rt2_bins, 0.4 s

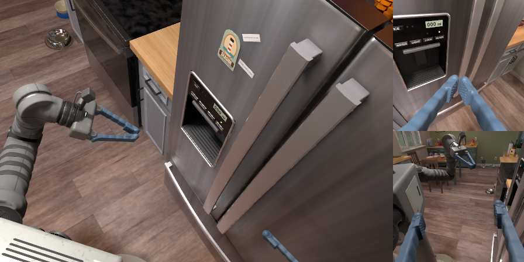R 270 -306 1314, 15 95 -29, 99 -12 11, 124. L 419 109 1265, 42 -78 -45, -89 -46 -2, 1. Camera 102 -156 1992, 50 14 -86, 48 -87 13

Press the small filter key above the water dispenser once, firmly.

0 128 128 128 128 128 128 0 176 76 107 133 135 173 254
